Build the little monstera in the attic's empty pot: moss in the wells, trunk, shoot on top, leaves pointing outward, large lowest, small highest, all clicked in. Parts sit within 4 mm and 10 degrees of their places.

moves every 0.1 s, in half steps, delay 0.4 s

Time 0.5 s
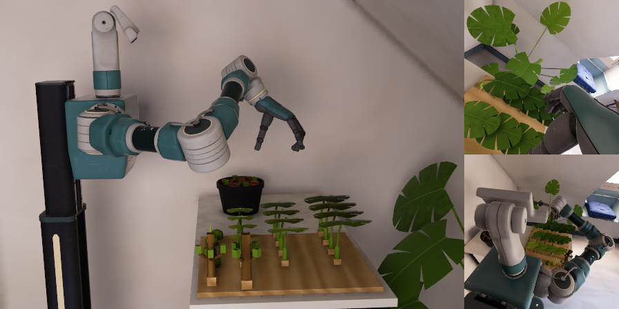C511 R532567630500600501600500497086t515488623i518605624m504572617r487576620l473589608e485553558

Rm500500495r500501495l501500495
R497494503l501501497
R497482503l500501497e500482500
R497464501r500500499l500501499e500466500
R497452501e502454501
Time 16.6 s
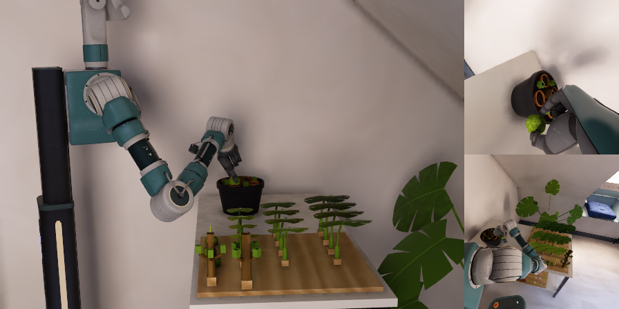C511 R502610729539592509479500598016t515525624i516568625m506545562r490543556l478542551e458606637

R524506598501508498500e549454552
R522516585501508498500e548452537
R517522570503506499500e533466533
R511522553503504499500
R507516534
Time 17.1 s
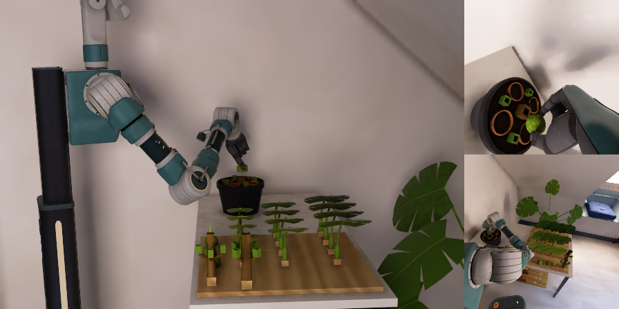C511 R509606756540592505487500599016t515525624i516567625m506545562r490543556l478542551e468602662

hold
hold
R499502497500502500500
R498502499
hold
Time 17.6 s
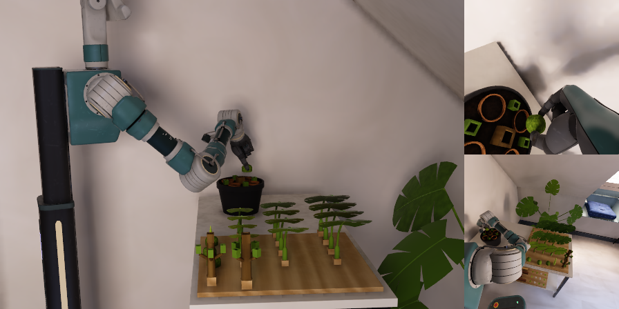C511 R512610771540591504491500600016t515525624i516567625m506545562r490543556l478542551e475594672

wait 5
R494510500
R491520501
R489526502
R489524502
R492518504
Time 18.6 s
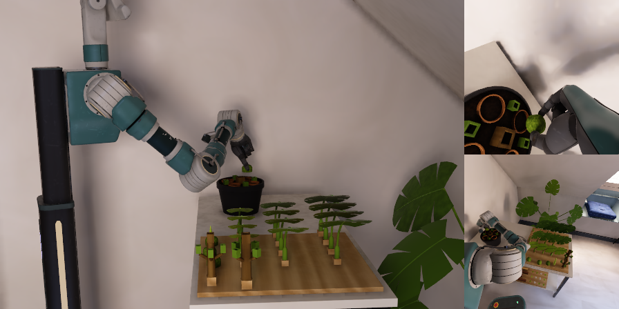C511 R512610770540591504492500600016t515525624i516567625m506545562r490543556l478542551e475594672

R497514501
R498512499
R496510499
R497510501
R497510501
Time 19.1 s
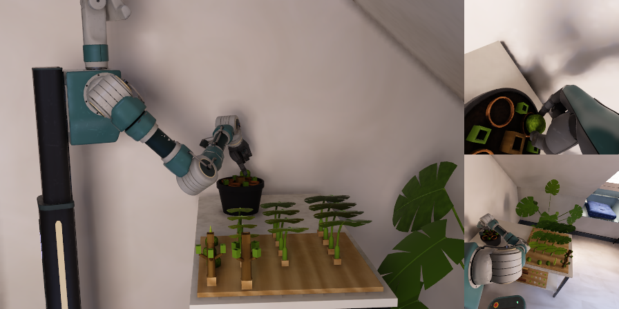C511 R511615771540591504492500600016t515525624i516567625m506545562r490543556l478542551e473596672

hold
Rt503506500
hold
hold
Rt502505499i501495499
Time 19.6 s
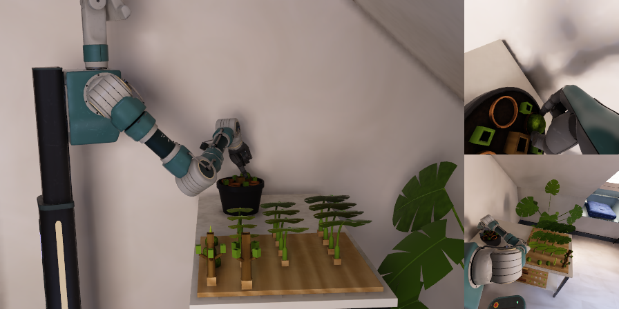C511 R511617771541591504492500600016t514526624i515567625m506545562r490543556l478542551e472597671

Rt500502500i500498500
Rt499500500i500501500
Rt500499500i500502500
Rt500498500i500502500
Rt500498500i500502500
Rt501494499i500505500m500500502r500499501l500499501
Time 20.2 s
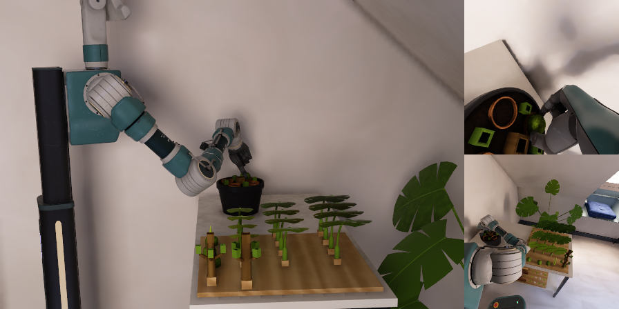C511 R511617771540591503492500600017t514524624i515567625m506545562r490543556l478542551e472597671

Rt501495500i500505500m500499506r500499502
Ri500505500m500499509r500498506l501498505
Rm500499507r500499504l501499503
Rm500500505r500499506l501498504
R498500499m500500503r500499505l500499504
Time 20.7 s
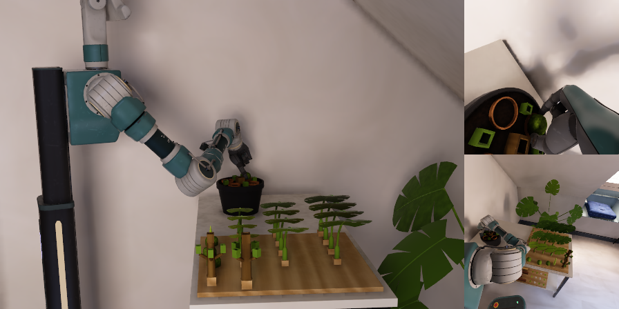C511 R511618771540591503492500600024t514520624i515572625m506545563r490543556l478541551e472597671

hold
hold
R498496499m500500501r500500501l501500501
R498478499
R497460501
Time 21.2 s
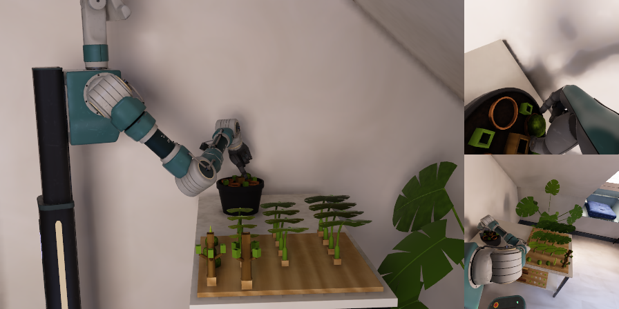C511 R511617771540591503492500600027t515517624i515576625m506543573r490540564l478539558e472597671

R498448499
R496446492500498500500t500497500i499503501
R488458464499496502500e521484467
R478476432499492504500e515496435
R470496408501490504500i500501500
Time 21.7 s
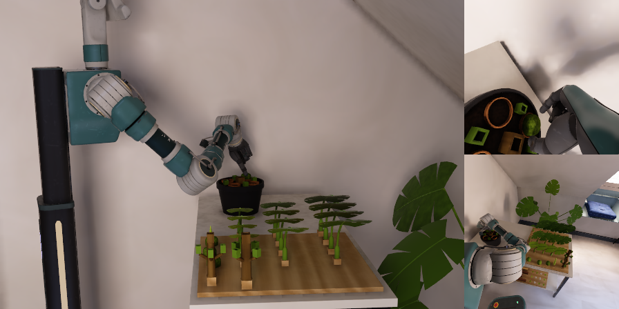C511 R511613771541591504492500600027t515517624i515576625m506543574r490540566l479539559e473596672

R465512398500488506500
R463522393498488506500
R465526391498488506500
R464530393498488506500
R466530394497486508500
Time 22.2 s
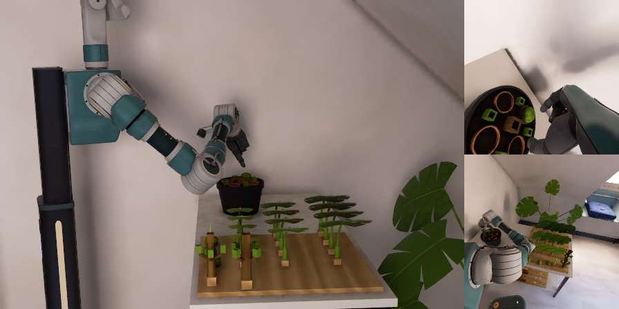C511 R507604759539592506487499599032t515515624i515579626m506543574r490540566l479539559e477594661

R466530394497486508500
R466532394498488506500
R466534396498488506500
R468534397498488506500
R470534395498488506500e446446397
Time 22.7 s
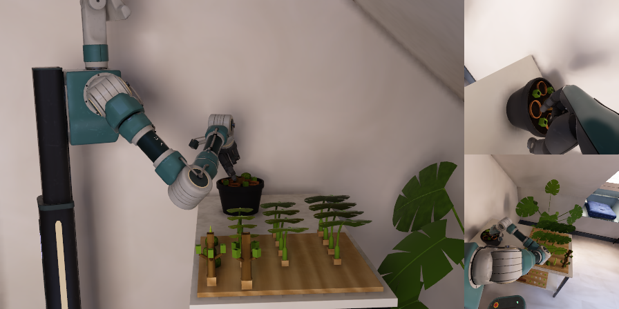C511 R498610731534594509476500597032t515515624i515580626m506543574r490540566l479539559e470596632

R470532395498488506500e446436404
R470532395497488508500
R472534396497486508500
R476534396498486506500
R478532396496488505500
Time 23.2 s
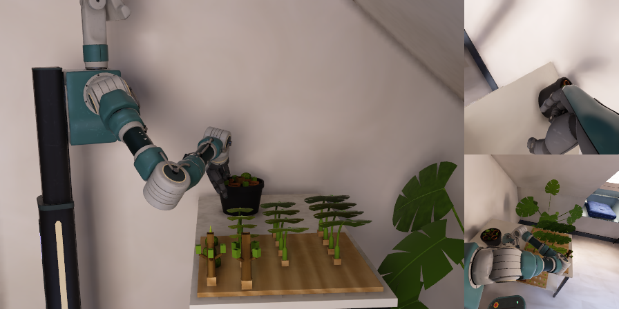C511 R490618703528595511465499594032t515515624i515580626m506543574r490540566l479539559e457586603

R483530402496488505500
R487528414496488505500
R492522433498490506500
R494516451499494504500
R495508473
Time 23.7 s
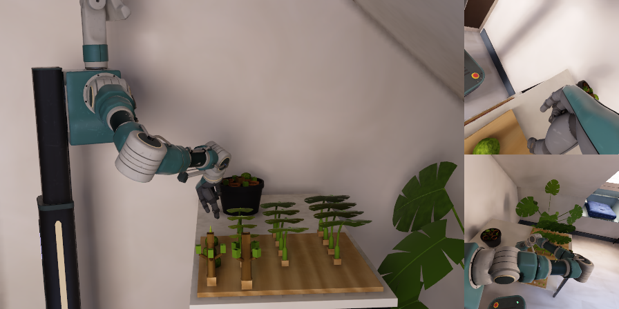C511 R483626676522597512454499589032t515514624i515580626m506543574r490540566l479539559e446561582

R497504490
hold
hold
R502514505498498499500
R505526508
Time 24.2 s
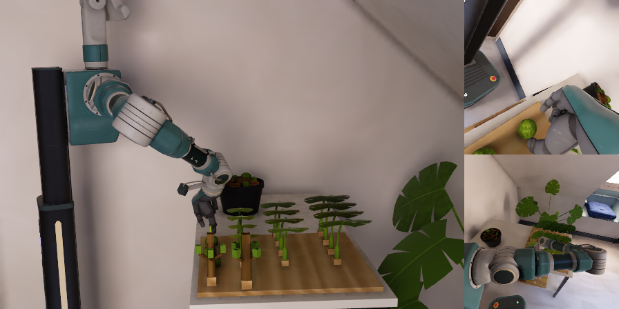C511 R482631659518598512448499585032t515514624i515580626m506543574r490540566l479539559e448541579

R507534509
R507534509499500502500
R506532507
R504526506
R501516503
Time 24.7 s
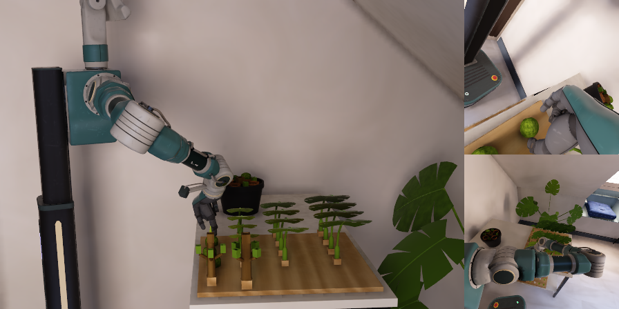C511 R482634660518598512447500585032t515514624i515580626m506543574r490540566l479539559e446548579

hold
hold
R499500502t500503500i500497500
Rt500505500i500494500
Rt500505500i500494500
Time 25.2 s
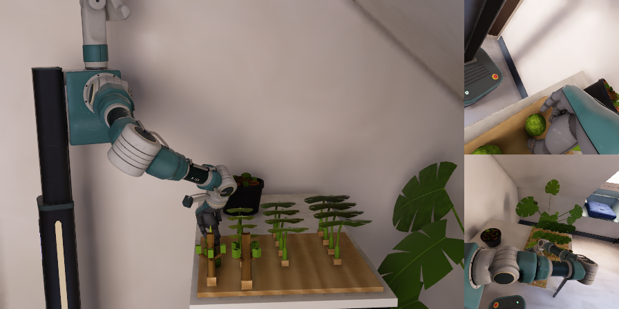C511 R484641661517598511447499585032t515514624i515580626m506543574r490540566l479539559e444560581

Rt500505500i500493500
Rt500504500i500493500
Rt500504500i500493500
Rt500501499i500497499
Rt501505499i501493498m500500499r500500499
Rt501509498i501490497m500500497r500500497l500500498
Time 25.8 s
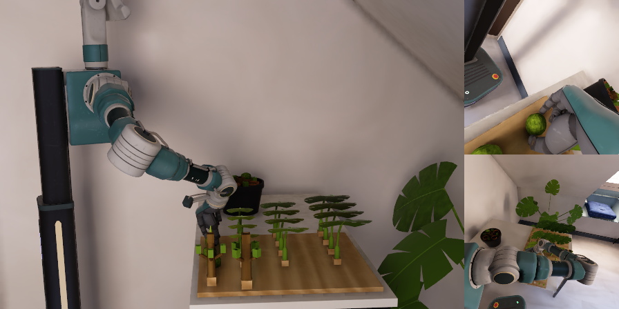C511 R484641661517598511448499585024t515520625i515573626m506543574r490540566l479539559e444560581

Rt501510498l501500497
R499500502i501493499m500500497r500500497
R499488502m500500497r500500497l501501497
R499476504i501493499m500500497r500500497
R496464511i501492498m500500497r500500497l500500498
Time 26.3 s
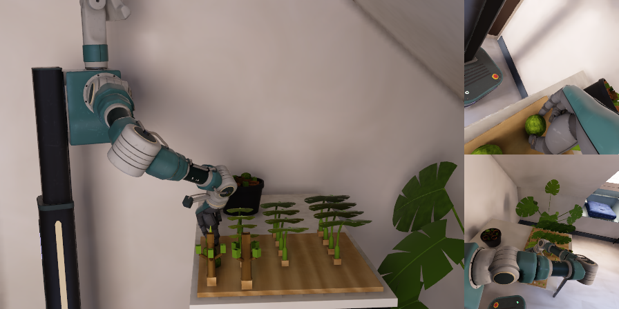C511 R484641661517598511448499585020t515521624i515568625m506543573r490540565l479539559e444560581

R497456525501498498500m500500497r500500497l500500498
R502450546
R506448566501498498500m500500497r500501498l500501498
R514450584
R523454594
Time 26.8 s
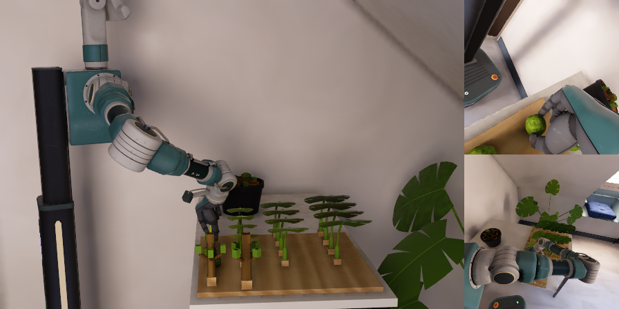C511 R484636662517598511447499585018t515523624i515568625m506544568r490540560l479539554e445556580

R531458596m500501498r499501499l500501499
R535462596
R537464597
R539466597r500501499l500501500
R539470597498498499500
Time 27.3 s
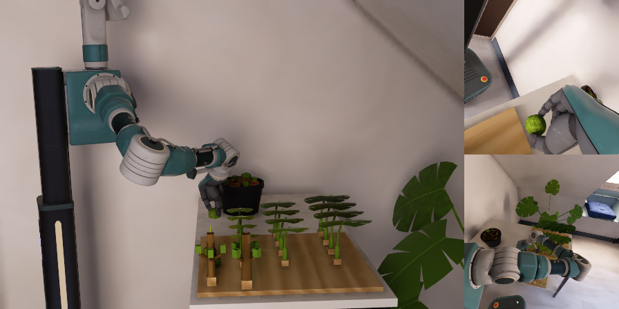C511 R487623679518598512446499584017t515523624i515567625m506544564r490541558l479540552e450569587

R539472597
R539472597
R539474597
R541480598
R541486598
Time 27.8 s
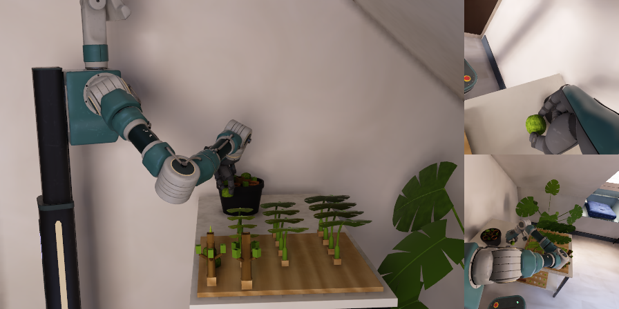C511 R497613707517598511446500584017t515523624i515567625m506545563r490542556l478542551e470586617

R541496598
R539506597
R532516588501498498500
R526524575
R519526558
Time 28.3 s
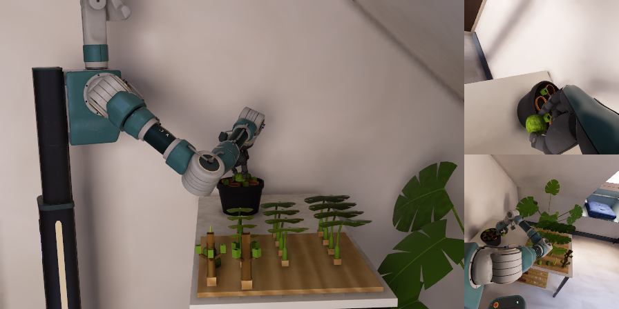C511 R507607730517598511446500584017t515523624i516567625m506545563r490542556l478542551e481586638

R515522542
R507514522
hold
hold
hold
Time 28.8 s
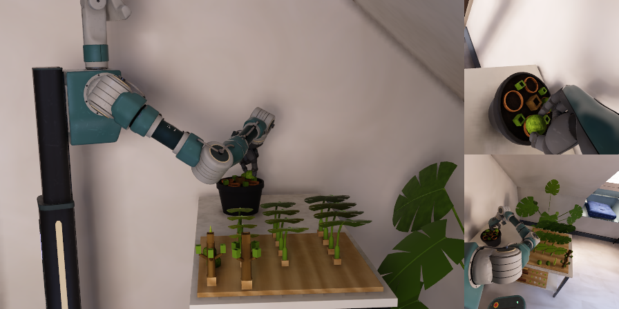C511 R516611751517598511445500583017t515524624i516567625m506545563r490542556l478542551e485584659

R497508501508500490500
R496514501513500483500
R496516501511500487500
R497512501
R497512501
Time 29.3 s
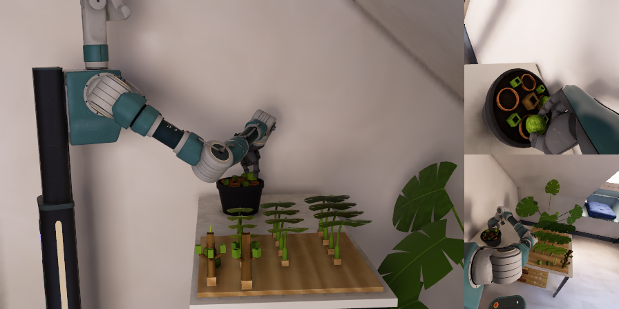C511 R517613754517598511445500583017t515524624i516567625m506545563r490542556l478542551e485584662

R498512499
R498510499
R497510501
hold
hold
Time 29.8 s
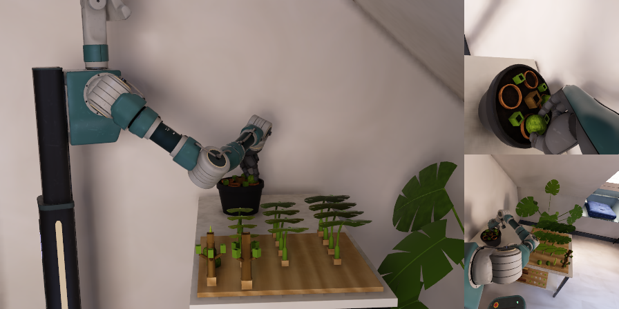C511 R517616754525595518445499583017t515524624i516567625m506545563r490542556l478542551e482588658

hold
Rt501504500i500497500
Rt501500500i500500501
Rt500499500i500501500
Rt500498500i500501500
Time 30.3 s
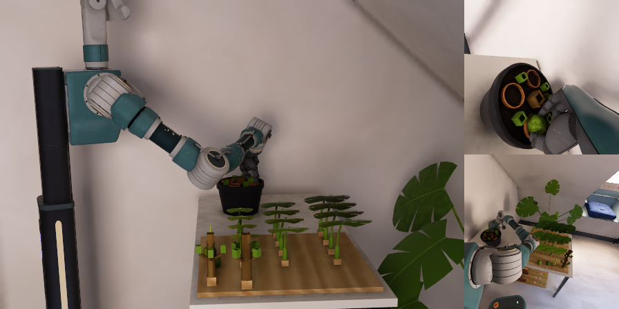C511 R517618754525595518445499583017t515524624i516567625m506545563r490542556l478542551e482588658

Rt500498500i500502499
Rt500497500i500503500
Rt500496500i500504500
Rt500497500i500504500m500500502r500499501l500499501
Rt500499500i500504500m500499506r500499504l500500503
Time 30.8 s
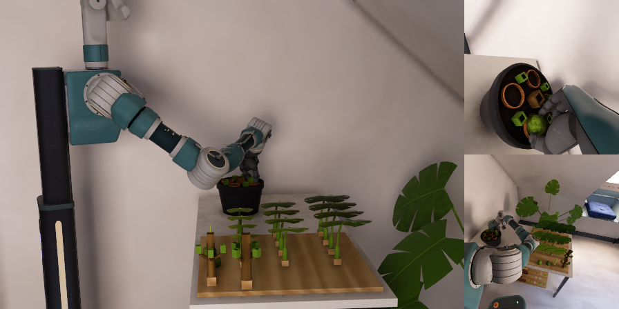C511 R517618754525595518445499583020t515522624i515568625m506545563r490542556l478542551e482588658

Ri500503500l500499504
Rt500500501i500502500m500500506r500499507l501497504
R498500499m500500506l501498504
R498498499t500499500i500501500r500499504l501499504
Rr500500502
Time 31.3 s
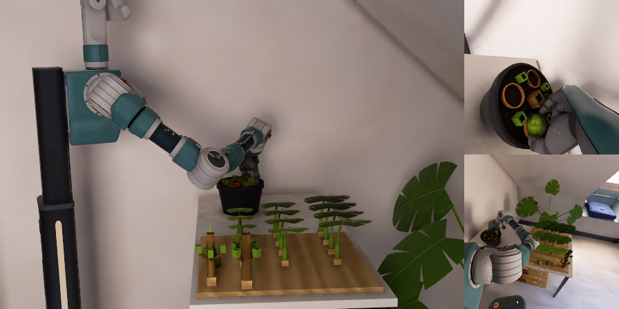C511 R517618754525595518445499583026t515518624i515574625m506544567r490541559l478541553e482588658

R497488501m500500501
R497470501r500500501l500500501
R498454499
R498446499500502500500
R491450484496508505500t500497500i500503500
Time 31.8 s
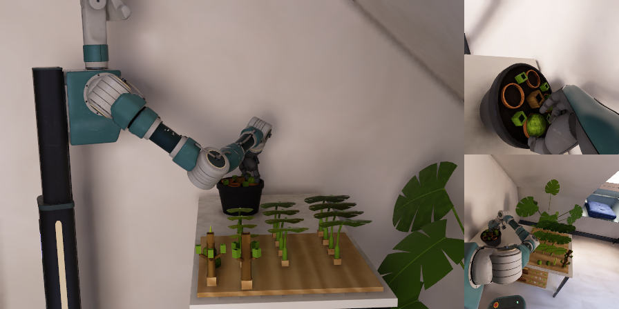C511 R517617754525595518445499583027t515517624i515576625m506544574r490540565l479539559e482588658

R478460460492516510500
R466478434491524514500
R459490421491528518500
R458500417491532520500
R457506414491532520500
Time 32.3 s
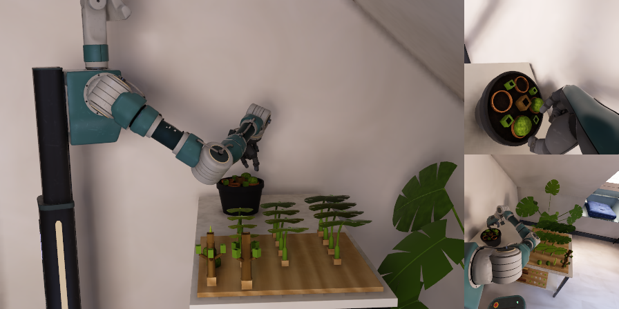C511 R516605752523596516448499585030t515516624i515577625m506543574r490540566l478539559e485584658

R459508415492534521500
R459510415494534521500
R459514415497532520500
R459516415497532520500
R459516415497534520500
